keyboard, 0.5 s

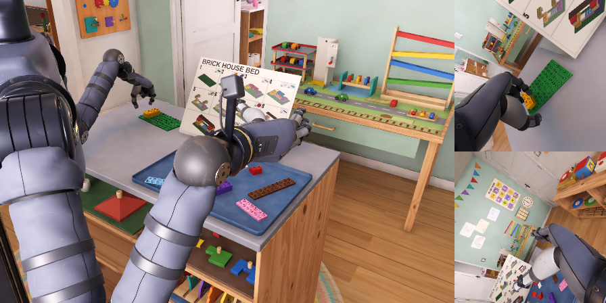R 77 247 623, 0 -3 100, 98 19 1, 96, tips 15 -12 123, 21 106 124, 4 106 125, -13 107 122, -28 104 102. L -319 546 1406, -11 98 15, -79 1 -61, 28, tips 15 -17 124, 15 -76 125, 7 -44 73, -10 -40 65, -21 -39 58. Base. Camera 1421, 1 47 88, 100 -2 0

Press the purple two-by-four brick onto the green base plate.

L> d76 r4 s116 i9 e24 j4 z6 thumb 0 6 0 index 0 -7 0
